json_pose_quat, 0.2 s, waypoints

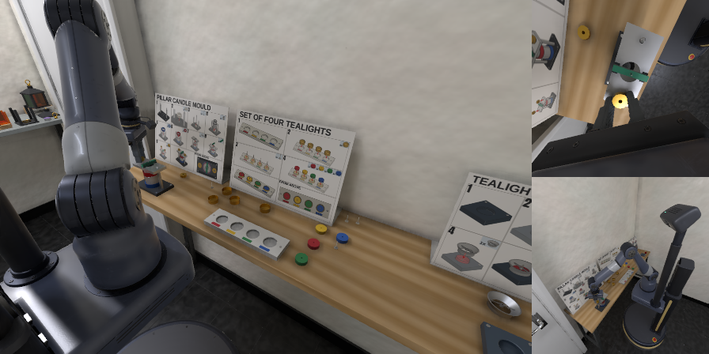R 364 402 115, 0 -1 -100, -81 -59 1, 25. Base. Camera -91 -452 535, 73 46 -51, 54 -84 1
{"arm": {"position": [0.364, 0.402, 0.115], "rotation": [0.004, 0.890, -0.455, 0.002], "gripper": 0.025}, "base": [0.000, 0.000, 0.000]}

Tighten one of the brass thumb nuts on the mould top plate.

{"arm": {"position": [0.365, 0.403, 0.114], "rotation": [0.001, 0.739, -0.673, 0.003], "gripper": 0.000}}
